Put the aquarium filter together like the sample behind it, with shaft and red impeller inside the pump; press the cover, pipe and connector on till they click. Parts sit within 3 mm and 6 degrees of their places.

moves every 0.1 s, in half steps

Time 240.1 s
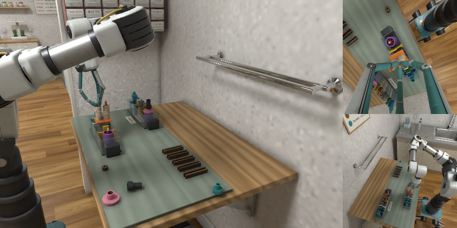C522 R423587499511599506417506555004t500492699i507504700m492504699e472509428

R497502500
hold
hold
hold
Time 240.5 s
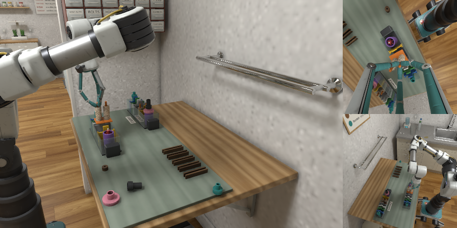C522 R423588499511599506417506555004t500492699i507504700m492504699e472509428

hold
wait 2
R496500502500500497500
R496502502
R496508502501500496500
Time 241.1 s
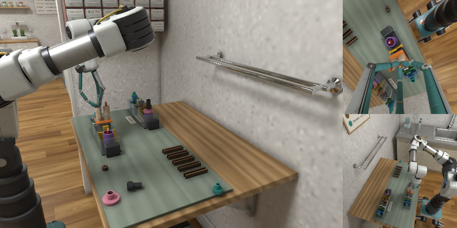C522 R423588499512599506417507555004t500492699i507504700m492504699e472509429

R496516502501500496500
R497524500
R496528502
R497532500
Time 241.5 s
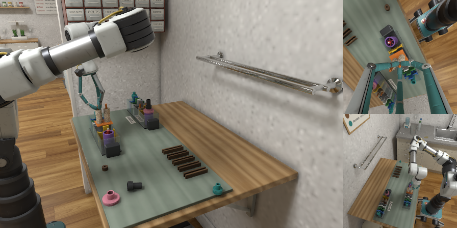C522 R423592499514599506417508555004t500492699i507504700m492504699e472510430

R497534500
R496536499
R496538502
R496538502
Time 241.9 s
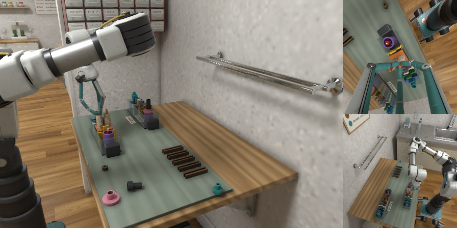C522 R422598499514599506417508555004t500492699i507504700m492504699e473513431

R497538500
R497538500e504514501
R497536500e504514501
R499536501
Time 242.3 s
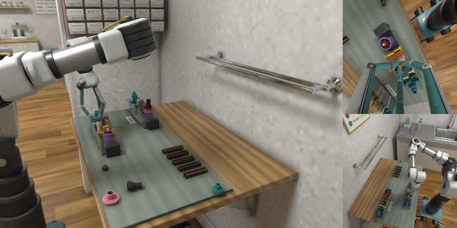C522 R422604499514599506417508555004t500492699i507504700m492504699e473516432

R497536500
R497534500
R497530500
R496520502
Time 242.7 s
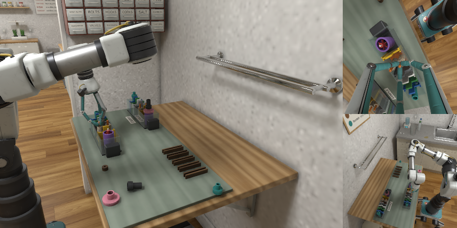C522 R422610499514599506417508555004t500492699i507504700m492504699e474519434

R499512501
R499506501
hold
hold
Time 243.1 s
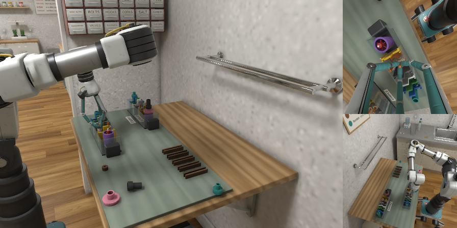C522 R423612499514599506417508555004t500492699i507504700m492504699e474520434

Ri487494495m512493495
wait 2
R497498500t500504499i494496498m506497498
Rt500499500i500499500m501500500
R497496500i501500500m499501500
Rt500498500i501501500m499501500
Rt500498500i502501500m498501500
Rt500497500i502501500
Rt500495500i505503500m496503500
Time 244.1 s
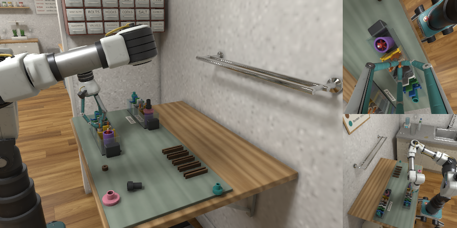C522 R423612499514599506417508555010t500489699i510506700m490506700e474520434

Ri504502500m497502500
Rt500497500
hold
R497496500
R497492500
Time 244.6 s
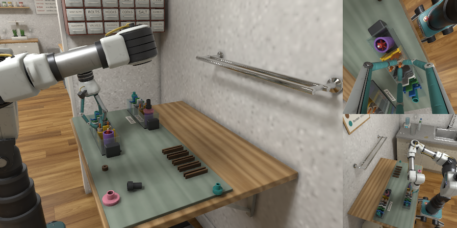C522 R423612499514599506417508555018t500484699i513508700m487508700e474520434

R497478500
R499460499m499500500
R503448484500496500500t500494500i506503500m494503500
R511444464499494501500t500491500i508504500m492504500
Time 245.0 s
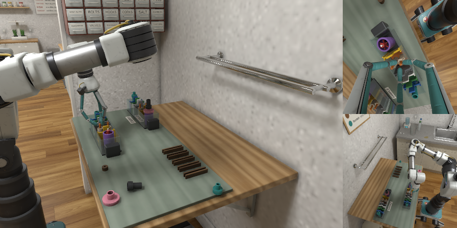C522 R423607498514599506417508555021t500483700i514509700m485508700e474518432

R521460435496488502500t500493500
R530484408494486503500m497502500
R537506388494482503500
R541518375496480504500e513528339
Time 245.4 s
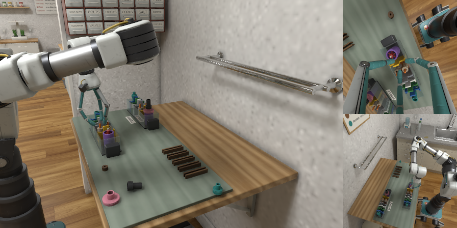C522 R427603485512599505413508548036t500476700i521512700m479512700e477517416

R543522369496480504500e501530326
R543524369493478505500
R542524368493478505500
R542524368493478505500
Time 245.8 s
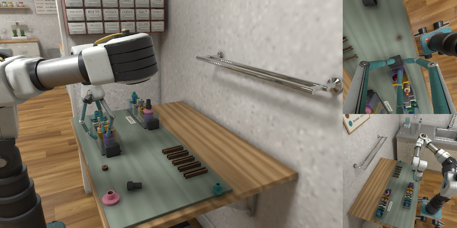C522 R435607464508600504407506537036t500476700i521512700m479512700e476523387

R543524366494480503500
R543524366494480503500
R542524368496480504500
R542524368495478506500
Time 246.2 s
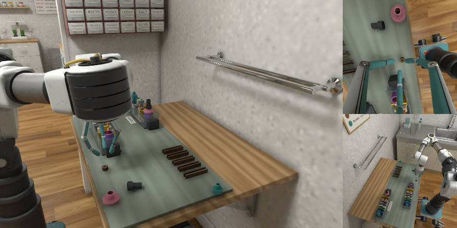C522 R442611442505600503404504526036t500476700i521512700m479512700e465532356

R543524369495478506500
R542522371494478503500
R541522378494480503500
R536520389497482503500
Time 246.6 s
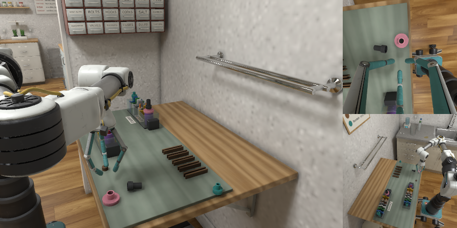C522 R449615420502600502401502514036t500476700i521512700m479512700e443540331

R530516408497484503500
R522512428497488503500
R515506454497492500500
R507502474e467512486
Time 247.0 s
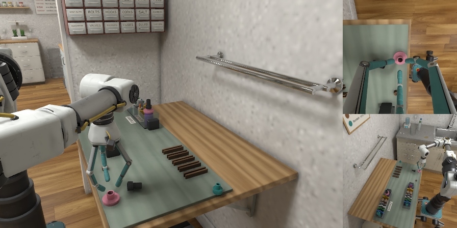C522 R454618407500600501400500507036t500476700i521512700m479512700e429543322

R502500489499498499500e480510492
Re487508496
hold
hold
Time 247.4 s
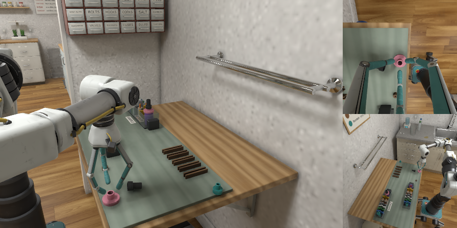C522 R454618405500600500400500506036t500476700i521512700m479512700e427544321

hold
hold
R497500503
R496506504
R495518506
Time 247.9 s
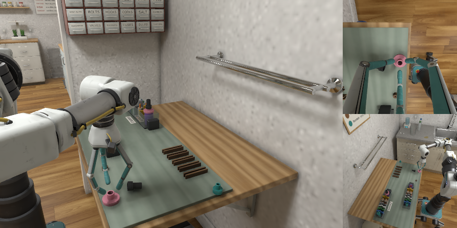C522 R454619406500600500400500506036t500476700i521512700m479512700e427544321

R493532507
R495540506
R496540504t500503500i496498500m503498500
R497530503t500505500i494497500m505497500
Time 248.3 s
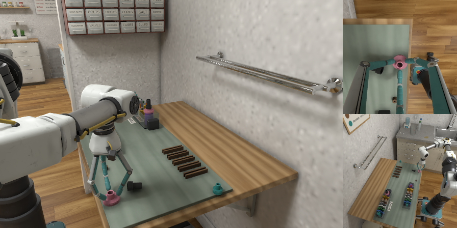C522 R454625406500600500400500506032t500478700i519511700m480511700e429544322

R497518503t500505500
Rt500505500i494497500m505497500
Rt500505500i495497500m505497500
Rt500505500i494497500m505497500
